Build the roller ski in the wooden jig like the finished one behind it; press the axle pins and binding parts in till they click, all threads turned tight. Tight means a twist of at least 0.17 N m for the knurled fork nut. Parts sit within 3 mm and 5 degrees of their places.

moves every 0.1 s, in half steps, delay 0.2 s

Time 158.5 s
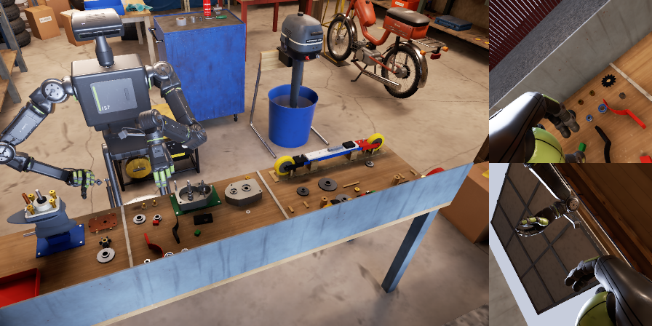C540 R348745500539500408546413520057t515511625i524583626m507583626r490540566l479539560e264715524 L430714481503600500465501594024t515473625i523434626m506434625r490460566l479461560e453715553

L502532501495448494500e495496494
L500542500495440494500e499492492
L498542499495446494500e519462485
L498548499498446493500e540420475
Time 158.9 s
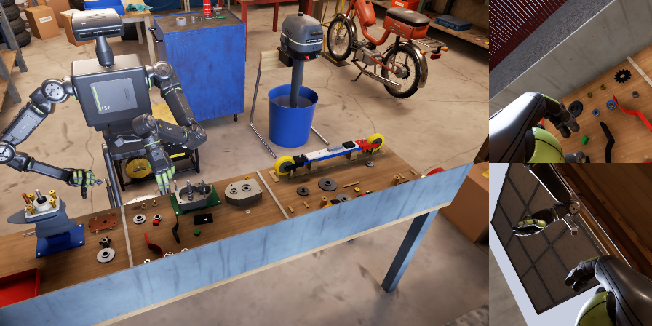C540 R348745501539500408546413520057t515511625i524583626m507583626r490540566l479539560e264715524 L430720481506600499439505579024t515473625i523434626m506434625r490460566l479461560e452714552

L503558500498440493500e534396463
L507564500495436494500e506404456
L506566499495434494500e474428455
L503564500495434494500e451452455
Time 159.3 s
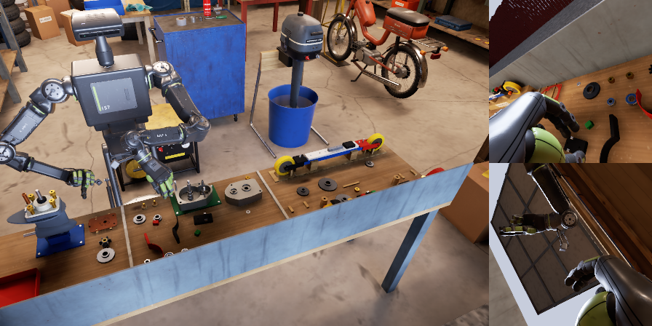C540 R348745501539500408546413520057t515511625i524583626m507583626r490540566l479539560e264715524 L431733480513599500412512546024t515473625i523434626m506434625r490460566l479461560e458696545

L503562500495434491500e435476457
L504560498495434491500e426498465
L504556498493436492500e421512472
L506554502495446494500e428522482
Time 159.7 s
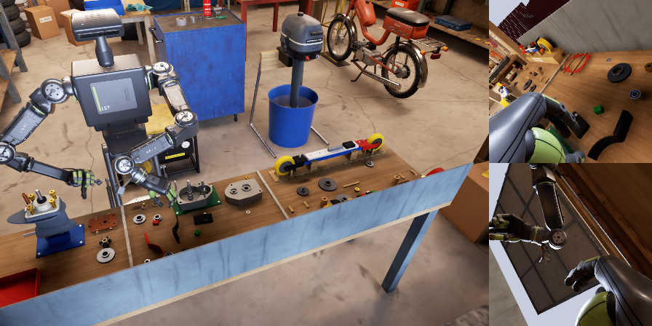C540 R348745500539500408546413520057t515511625i524583626m507583626r490540566l479539560e264715524 L432747479519598503402519498024t515473625i523434626m506434625r490460566l479461560e445690536

L509552505498464496500
L509536505498480499500
L505516504
hold
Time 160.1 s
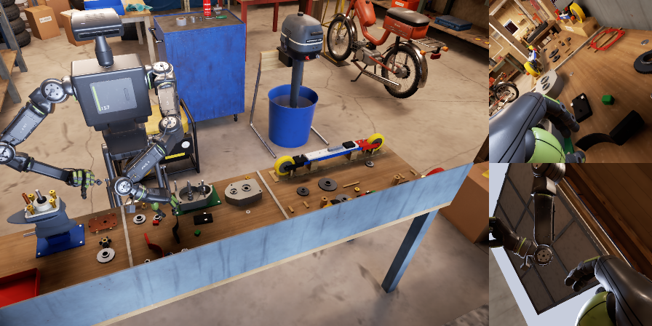C540 R348745500539500408546413520057t515511625i524583626m507583626r490540566l479539560e264715524 L434757480521598507407522469024t515473625i523434626m506434625r490460566l479461560e433695534

L500498503
hold
L507506508
L519522515
L527536521
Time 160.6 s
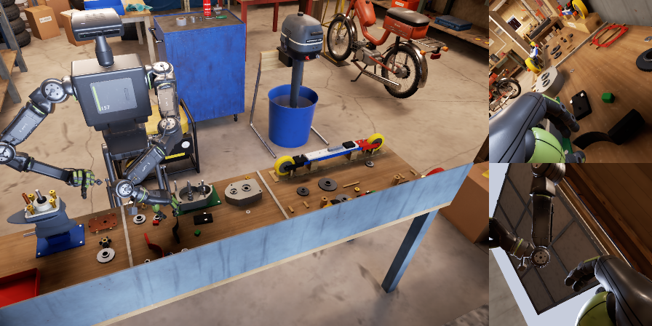C540 R348745501539500408546413520057t515511625i524583626m507583626r490540566l479539560e264715524 L433758480521598507408522469024t515473625i523434626m506434625r490460566l479461560e433696534

L527542521
L521540516
L513532510
L506520505
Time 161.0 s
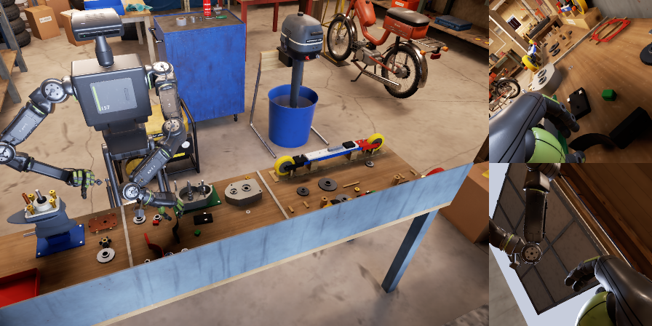C540 R348745501539500408546413520057t515511625i524583626m507583626r490540566l479539560e264715524 L438766483520598507407522469024t515473625i523434626m506434625r490460566l479461560e437700537

L503508502
hold
hold
Lt500493500i500505500m500505500
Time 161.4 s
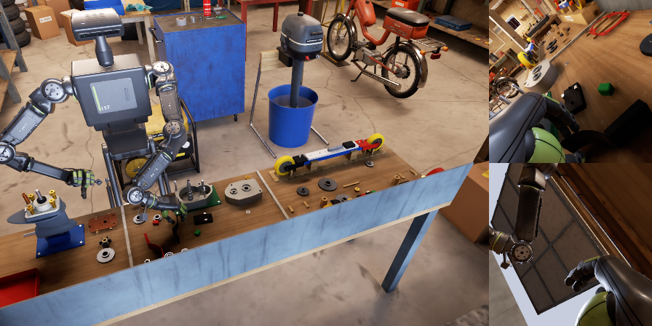C540 R348745500539500408546413520057t515511625i524583626m507583626r490540566l479539560e264715524 L440770484521598507407522469024t515473625i523434626m506434625r490460566l479461560e436702537

L500498503
Lt500493500i500506500m500505500
Lt500494500i500506500m500505500
Lt500494500i500506500m500505500
Lt500494500i500506500m500505500
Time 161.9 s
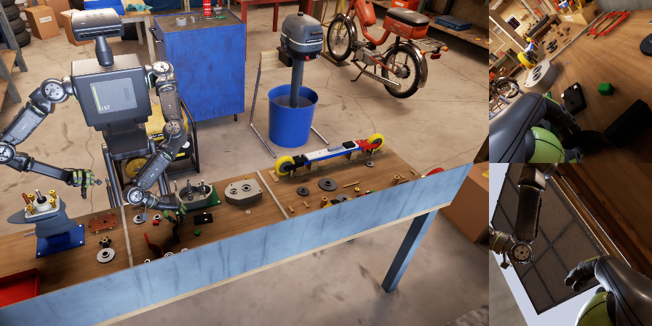C540 R348745501539500408546413520057t515511625i524583626m507583626r490540566l479539560e264715524 L440770484521598507407522469012t515466625i523439626m506439625r490460566l479461560e436702537

Lt500494500i500506500m500505500
Li500506500m500505500
Lt500498499i500502499m500505500
Lt501495498i499504498m500501499
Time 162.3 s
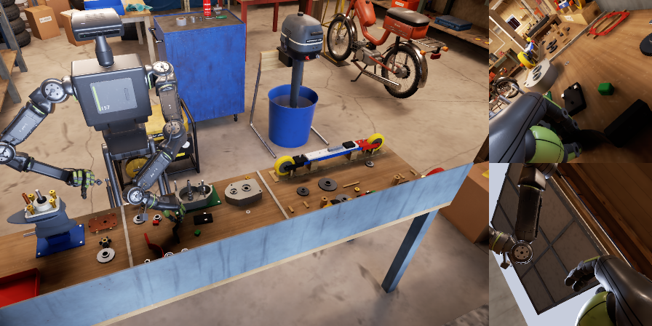C540 R348745501539500408546413520057t515511625i524583626m507583626r490540566l479539560e264715524 L440770484521598507407522469000t515460625i524445626m506445626r490460566l479461560e436702537

Lt501488495i499506497m500503497r500500498l500500498
Lt502481493i498508497m500505496r500500497l501500497
Lt502481493i498509497m499507496
Lt502483493m499508496r500500497l501499497
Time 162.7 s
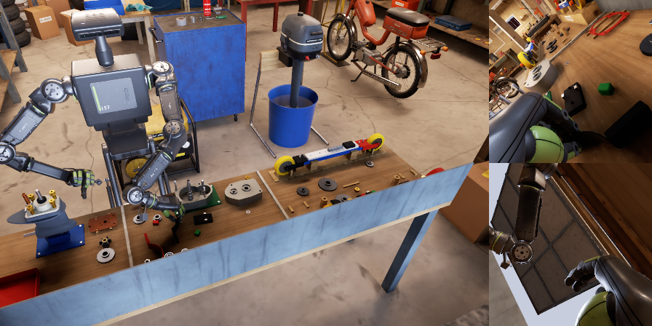C540 R348745501539500408546413520057t515511625i524583626m507583626r490540566l479539560e264715524 L440770484521598507407522469000t515459624i524447626m506446625r490460565l479461559e436702537

Lr500500497
Ll500500498
Lr500500497l500500498
hold
